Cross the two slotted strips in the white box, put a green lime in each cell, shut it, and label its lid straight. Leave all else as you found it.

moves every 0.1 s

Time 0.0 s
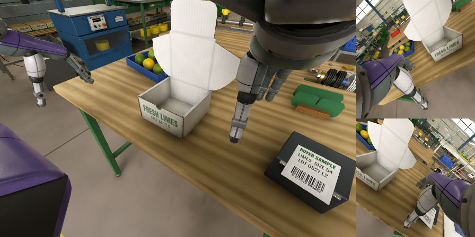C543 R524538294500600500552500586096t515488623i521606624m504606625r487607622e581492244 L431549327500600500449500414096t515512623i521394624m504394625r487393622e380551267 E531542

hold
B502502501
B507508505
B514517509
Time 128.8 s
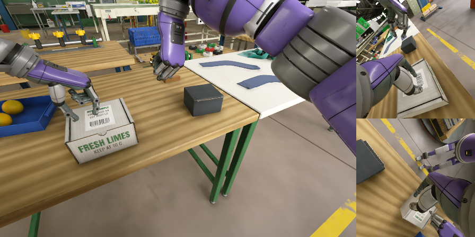C539 R484540351445573541531563429009t515530624i515564626m506543574r490540566e546516300 L435557326500600501416500446017t515476625i515430626m507457574r490460566e385536254 E492538

L453476473
L453477473i500500499
L459480476
L469485482
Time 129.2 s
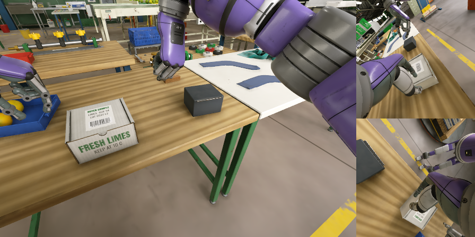C539 R484540351445573541531563429009t515530624i515564626m506543574r490540566e546516300 L416548315500600501416501446017t515476624i515431625m507457574r490460566e379532241 E492538

L479490488
L490495494
hold
hold
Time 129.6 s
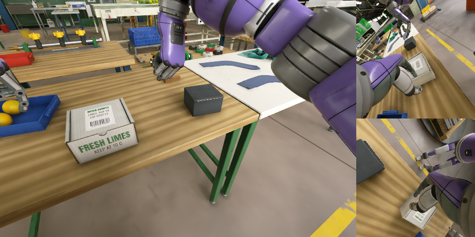C539 R484540351445573541531563429009t515530624i515564626m506543574r490540566e546516300 L411545312500600501416500446017t515476624i515430625m507457574r490460566e377532238 E492538

hold
hold
hold
hold
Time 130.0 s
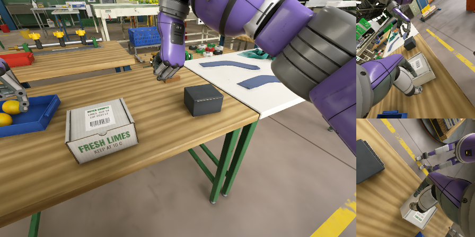C539 R484540351445573541531563429009t515530624i515564626m506543574r490540566e546516300 L411545312500600500416500446017t515476624i515430625m507457574r490460566e377532238 E492538

hold
hold
hold
hold
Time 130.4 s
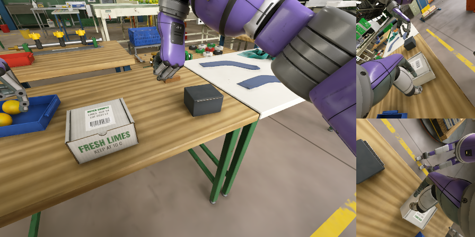C539 R484540351445573541531563429009t515530624i515564626m506543574r490540566e546516300 L411545312500600500416500446017t515476624i515430625m507457574r490460566e377532238 E492538

done
